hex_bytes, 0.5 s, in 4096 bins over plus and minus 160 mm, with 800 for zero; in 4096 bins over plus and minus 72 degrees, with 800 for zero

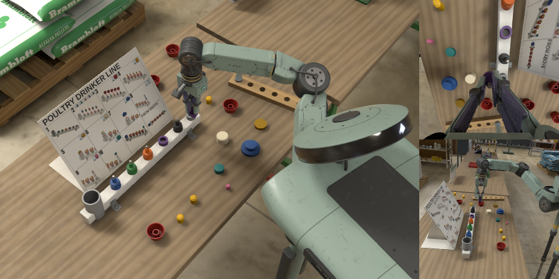R -52 1355 1172, 1 100 0, -77 0 64, 11. Base. Camera 1528, 0 79 61, 100 0 0

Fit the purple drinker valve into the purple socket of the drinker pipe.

C7F9FB945800800800F2C800800800
